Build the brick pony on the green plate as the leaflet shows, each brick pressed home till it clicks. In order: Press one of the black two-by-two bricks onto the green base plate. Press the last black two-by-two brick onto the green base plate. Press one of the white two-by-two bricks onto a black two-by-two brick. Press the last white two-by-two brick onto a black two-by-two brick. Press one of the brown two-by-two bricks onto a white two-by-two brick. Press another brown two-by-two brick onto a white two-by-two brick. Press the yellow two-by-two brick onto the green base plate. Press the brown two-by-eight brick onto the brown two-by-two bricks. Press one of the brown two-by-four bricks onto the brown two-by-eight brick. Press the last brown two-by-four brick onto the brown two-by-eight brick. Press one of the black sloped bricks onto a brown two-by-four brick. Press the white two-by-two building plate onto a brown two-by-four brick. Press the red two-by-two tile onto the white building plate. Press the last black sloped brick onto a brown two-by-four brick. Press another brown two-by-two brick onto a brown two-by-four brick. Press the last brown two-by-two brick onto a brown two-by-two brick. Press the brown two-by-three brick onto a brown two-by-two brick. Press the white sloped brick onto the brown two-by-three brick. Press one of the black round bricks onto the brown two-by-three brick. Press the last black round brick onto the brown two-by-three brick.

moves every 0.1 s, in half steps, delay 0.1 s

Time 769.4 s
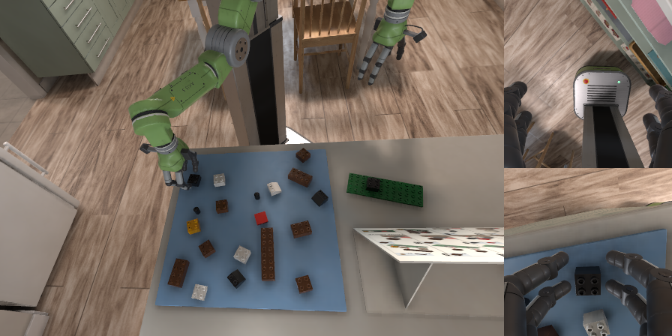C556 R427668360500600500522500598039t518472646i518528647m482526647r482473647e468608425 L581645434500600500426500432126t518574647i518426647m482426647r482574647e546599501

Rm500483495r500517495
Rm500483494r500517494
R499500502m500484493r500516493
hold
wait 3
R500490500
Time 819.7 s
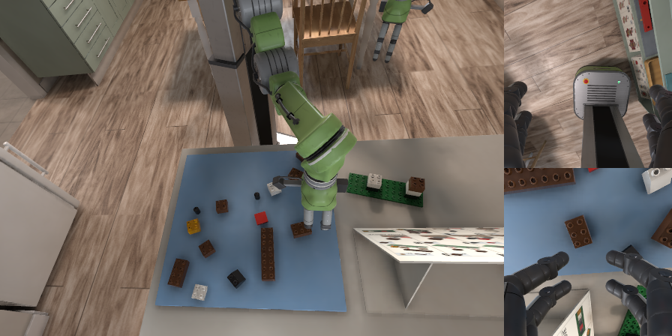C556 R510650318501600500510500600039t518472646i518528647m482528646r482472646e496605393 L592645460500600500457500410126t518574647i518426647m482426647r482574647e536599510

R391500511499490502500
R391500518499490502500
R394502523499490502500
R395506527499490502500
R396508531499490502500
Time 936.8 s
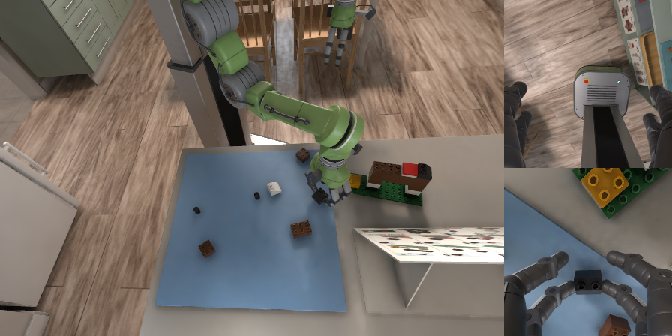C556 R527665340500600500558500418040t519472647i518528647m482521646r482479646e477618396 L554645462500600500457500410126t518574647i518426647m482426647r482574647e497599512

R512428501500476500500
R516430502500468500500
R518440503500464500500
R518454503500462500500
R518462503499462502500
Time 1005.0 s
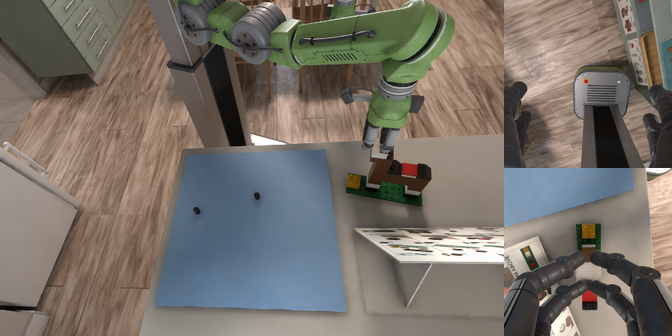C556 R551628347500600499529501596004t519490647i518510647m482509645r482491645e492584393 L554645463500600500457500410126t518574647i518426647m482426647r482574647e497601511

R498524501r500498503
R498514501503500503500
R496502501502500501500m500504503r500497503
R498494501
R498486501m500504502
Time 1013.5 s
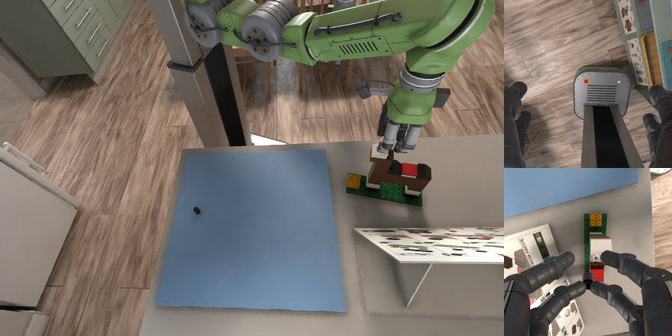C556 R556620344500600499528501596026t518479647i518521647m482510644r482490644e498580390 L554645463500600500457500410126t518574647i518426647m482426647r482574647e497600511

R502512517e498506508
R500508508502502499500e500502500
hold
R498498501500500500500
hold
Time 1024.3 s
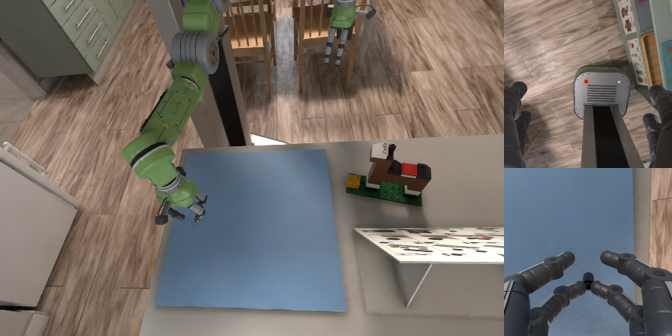C556 R437658328500600499402500518026t518479647i518521647m482510644r482490644e451596404 L554645462500600500457500410126t518574647i518426647m482426647r482574647e497601511

R553408475502490501500e507484469
R566414471502488501500e511474461
R577426469501486498500e515478461
R583436471501486498500e519476460
R590446475501484498500
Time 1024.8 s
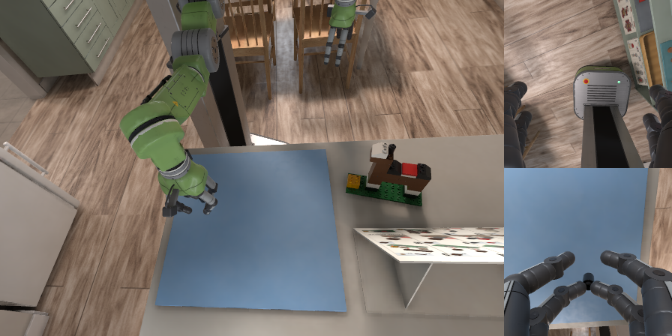C556 R453636320500600499400500507026t518479647i518521647m482510644r482490644e455591395 L554645462500600500457500410126t518574647i518426647m482426647r482574647e497601511

R595450478500484500500
R598458483500484500500
R601462486501484498500
R604468491501484498500
R605472496499484498500
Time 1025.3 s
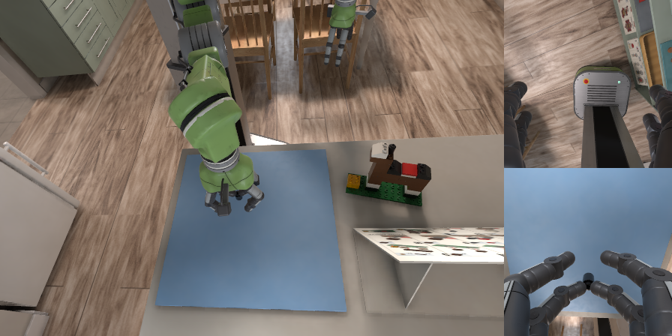C556 R480624315499600500400499492026t518479647i518521647m482510644r482490644e464583386 L554645462500600500457500410126t518574647i518426647m482426647r482574647e497600511

R605478502499484498500
R608480509499484498500
R606484515499484498500
R605486519499486498500e546478492 Le500502500
R605490525500486500500e548478492
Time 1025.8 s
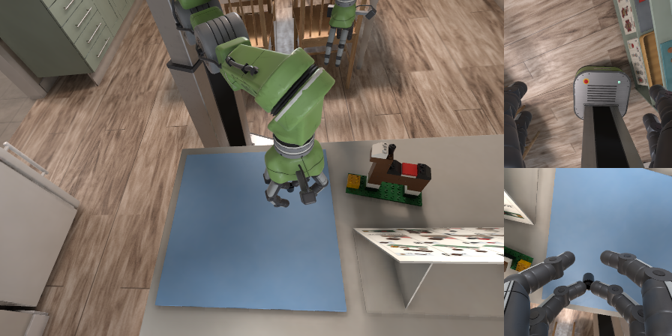C556 R509620316500600500403500478026t518479647i518521647m482510644r482490644e476578382 L554645462500600500457500410126t518574647i518426647m482426647r482574647e497601511

R604492529500486500500e552488493
R603496533499484498500e550494499
R601496538499484498500
R600498544499486498500
R597500547499486498500
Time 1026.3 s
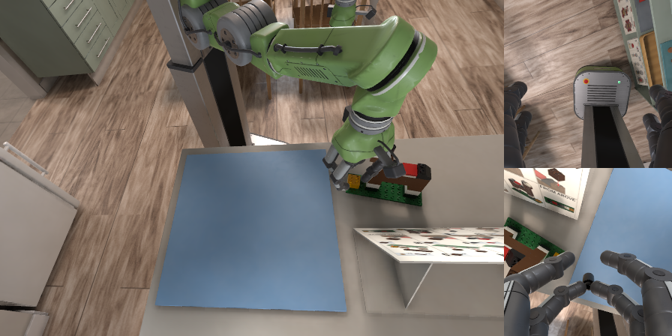C556 R537618324499600500407499464026t518479647i518521647m482510644r482490644e490575382 L554645462500600500457500410126t518574647i518426647m482426647r482574647e497601511

R592502550499486498500
R584504550501488498500
R567508543501490498500
R551510535499492498500
R531512523
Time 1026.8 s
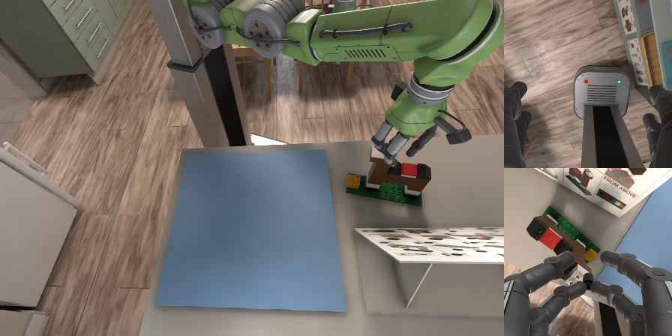C556 R559620336499600500411499454026t518479647i518521647m482510644r482490644e502574384 L554645463500600500457500410126t518574647i518426647m482426647r482574647e497601511

R515510512501498498500
R505506505
hold
hold
hold
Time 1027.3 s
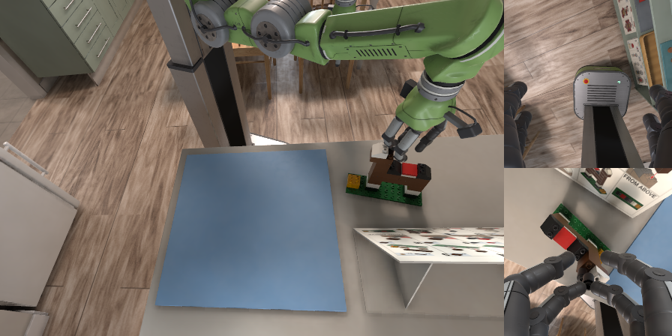C556 R563622339500600500412500453026t518479647i518521647m482510644r482490644e503575385 L554645462500600500457500410126t518574647i518426647m482426647r482574647e497601511

R498502499497500497500
R499506498493500494500
R496508499493500494500
R496508499495500496500
R498514499
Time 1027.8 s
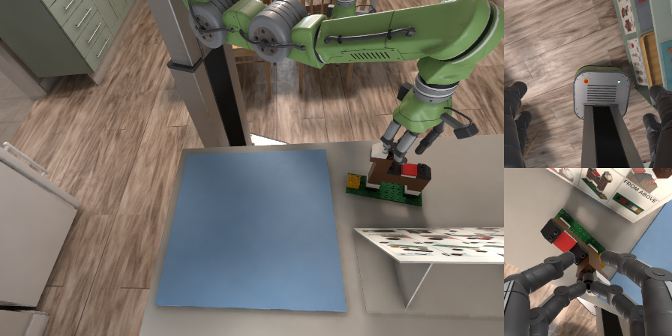C556 R563624338503600496412501453026t518479647i518521647m482510644r482490644e501579386 L554645463500600500457500410126t518574647i518426647m482426647r482574647e497601511

R499520502
R499518504
R497510503
hold
hold
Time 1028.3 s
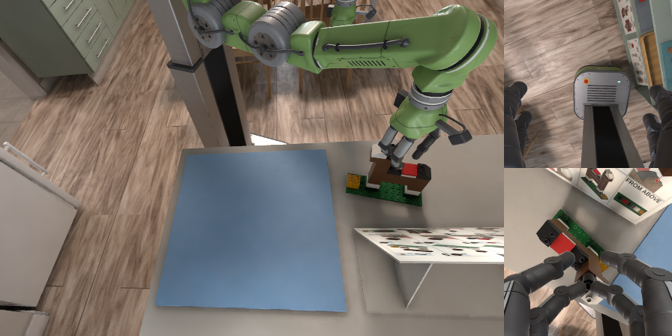C556 R563628338503600496412501453026t518479647i518521647m482510644r482490644e501581387 L554645462500600500457500410126t518574647i518426647m482426647r482574647e497601511

hold
R497500503
hold
R499502504
R499506504
R499508504
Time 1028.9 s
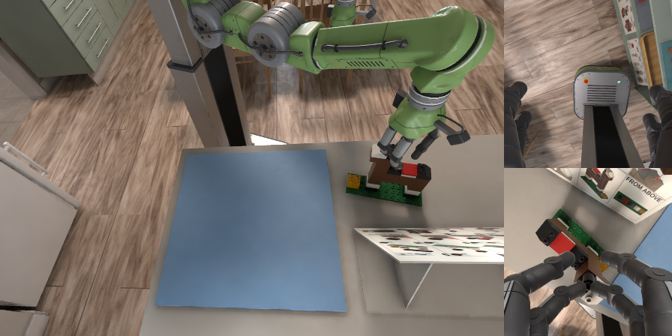C556 R563629338503600496412501453026t518479647i518521647m482510644r482490644e500582387 L554645462500600500457500410126t518574647i518426647m482426647r482574647e497601511

R498510501499500498500
R498514501
R497516503498500499500
R497516503
R497514503m500485493
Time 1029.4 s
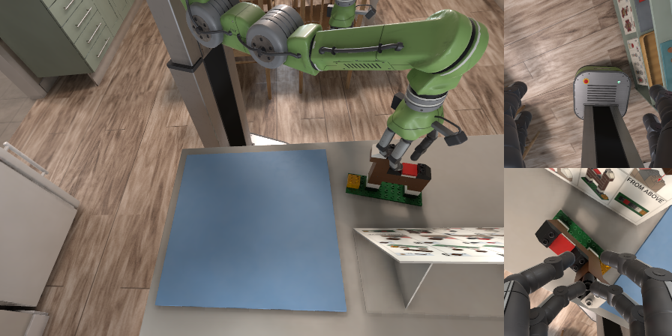C556 R563629338505600494412501453026t518479647i518521647m482510643r482489644e500583387 L554645463500600500457500410126t518574647i518426647m482426647r482574647e497601511

R498506501502500501500
R498500501
R497498503502500501500
R497498503
hold
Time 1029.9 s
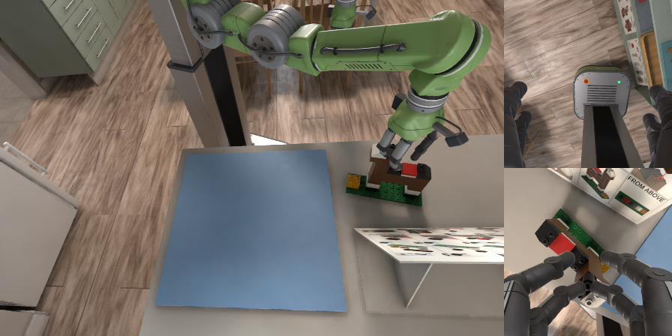C556 R563629338504600496412502453026t518479647i518521647m482510643r482489644e500583387 L554645462500600500457500410126t518574647i518426647m482426647r482574647e497601511

hold
hold
hold
Rm500504499r500496499
Rm500508498r500492498
hold
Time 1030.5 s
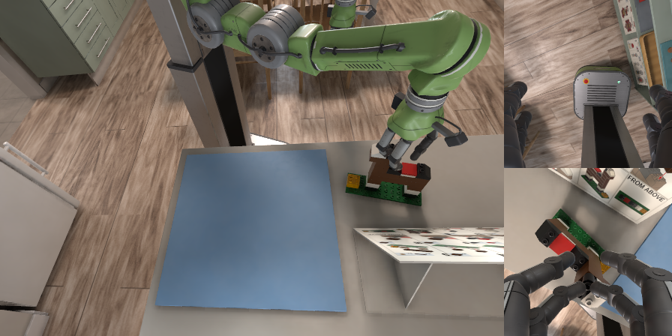C556 R563629338504600496412502453026t518479647i518521647m482512642r482487643e500583387 L554645463500600500457500410126t518574647i518426647m482426647r482574647e497601511

Rm500511501r500489501
Rm500506503r500495503
Rm500501503r500499503
Rm500499503r500502503
Rm500499502
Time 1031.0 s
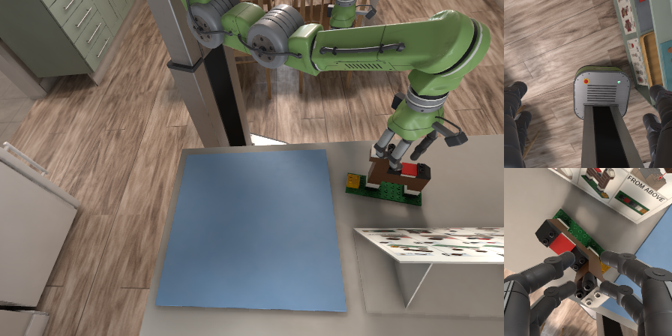C556 R563629338504600496412502453027t518479647i518521647m482520645r482479646e500583387 L554645463500600500457500410126t518574647i518426647m482426647r482574647e497601511

hold
hold
R499492502
R499486502
R498484501
R498486501
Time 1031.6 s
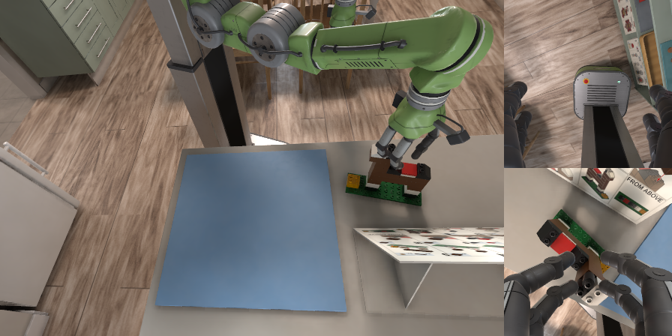C556 R563628338504600496412502453027t518479647i518521647m482520646r482481647e500582387 L554645463500600500457500410126t518574647i518426647m482426647r482574647e497601511

R498490501
hold
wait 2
R499498504501500502500t500505500i500495500m500496501r500505500
R499498504505500505500
R498498501505500505500t500505500i500495500m500496500r500505500
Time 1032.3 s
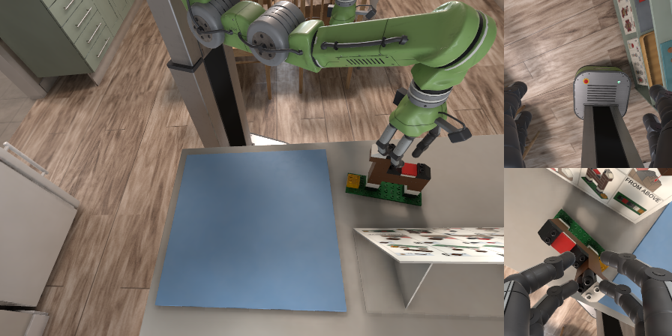C556 R563627338503600497412501453022t518482647i518519647m482519647r482483647e501580386 L554645463500600500457500410126t518574647i518426647m482426647r482574647e497601511

R498498501505500504500t500505500i500495500m500494500r500505500
R497498503t500505500i500495500m500494500r500505500
R497498503502500501500t500505500i500495500m500495500r500505500
R497502503t500505500i500495500m500494500r500505500
R499508502t500505500i500495500m500494500r500505500
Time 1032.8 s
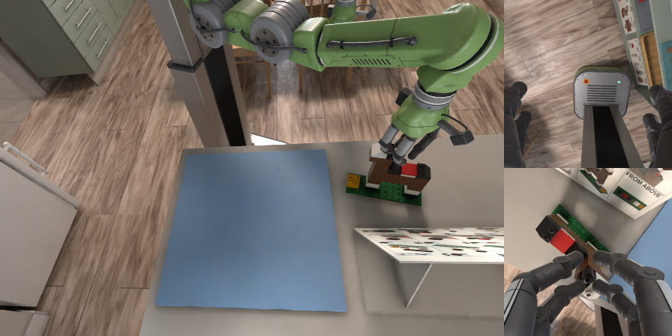C556 R562627338500600500412500453006t519489647i518512647m482511647r482490647e502578385 L554645462500600500457500410126t518574647i518426647m482426647r482574647e497601511

R499510502t500505500i500494500m500494500r500505500
R499508502t500504500i500494500
R498510501t500506497i500491496m500490495r500509496
R498516501t500508496i500489494m500487494r500511495
Rt500504498i500494497m500492497r500507498
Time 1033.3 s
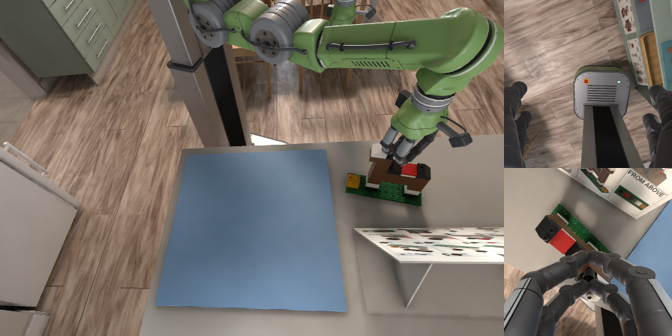C556 R562628339501600500412501453000t519495647i518506647m482507647r482494646e502579385 L554645463500600500457500410126t518574647i518426647m482426647r482574647e497601511

hold
R498506499
R498498499i500495498r500506498
R498490499
R496484501
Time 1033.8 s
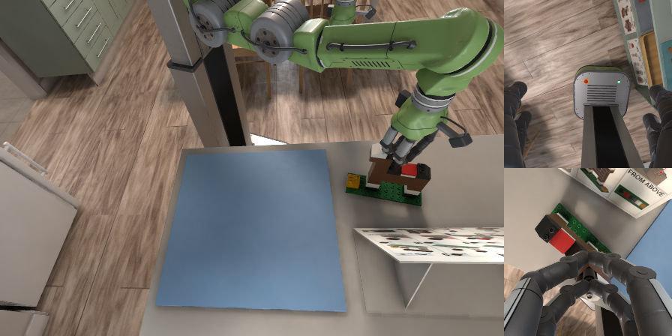C556 R563628339500600501412500453000t519495646i518507647m482507647r482494647e502579385 L554645463500600500457500410126t518574647i518426647m482426647r482574647e497601511

R495484503t500503499
hold
Rt500503498m500493497
Rt500503498r500505497
R499498502t500502498i500496498m500494497
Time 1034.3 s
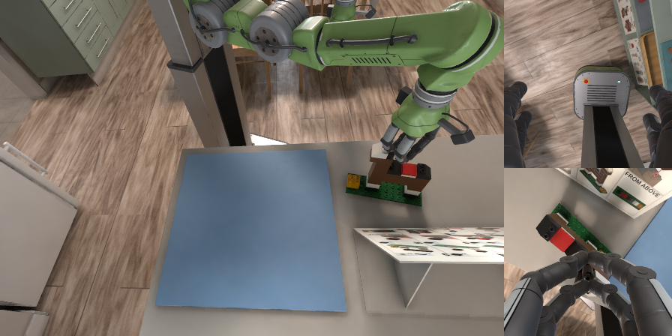C556 R562626339500600500412500453000t519494646i518507647m482507647r482494647e502578385 L554645463500600500457500410126t518574647i518426647m482426647r482574647e497601511

R499490502t500491501i500507500m500506500r500493500
R499476502t500472502i500528502m500527501r500472502
R498458501t500465502i500540501m500540500r500460501
R498444501t500468499i500534499m500535499r500466499
R497432503t500482498i500519498m500520498
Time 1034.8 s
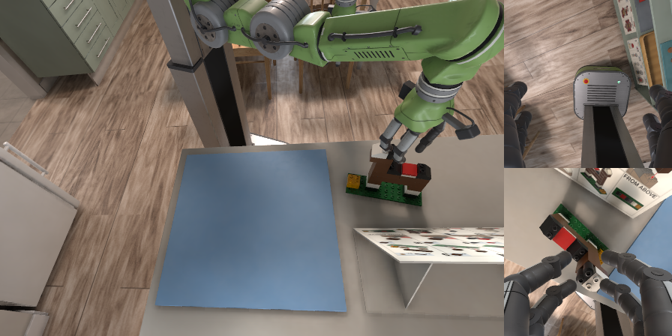C556 R562620338501600500412501453057t519463648i518536649m482536648r482464649e503573385 L554645462500600500457500410126t518574647i518426647m482426647r482574647e497601511

R497424503
R499430502t500499499
R499442502t500501500i500500499
R498460501
R498476501m500499500
